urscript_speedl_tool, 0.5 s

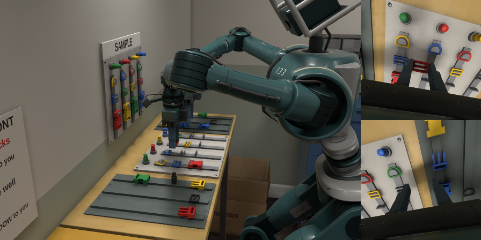R 31 441 1327, 0 100 0, 21 0 98, 46. L -24 441 1082, 1 100 0, 21 0 98, 32. Base. Camera 503, 0 32 95, 100 1 0

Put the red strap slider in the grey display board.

speedl(in_tool([0.050, 0.232, 0.001, 0.01, 0.00, 0.00]), a=5) # right
rq_move(147) # right
speedl(in_tool([-0.028, 0.236, 0.001, 0.00, 0.00, 0.00]), a=5) # left
rq_move(206) # left
set_base([0.000, 0.000, 0.000])
